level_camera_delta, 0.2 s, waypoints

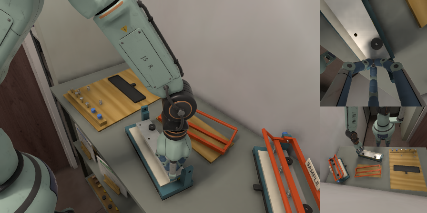R 47 539 376, 0 100 -2, 84 -1 -54, 8, tips 0 -11 146, 9 6 146, -12 6 146. Base. Camera 614, 2 63 78, 100 -3 0

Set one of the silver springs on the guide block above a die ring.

R500500500500500500492t500504498i494498497m506496497 B500500500
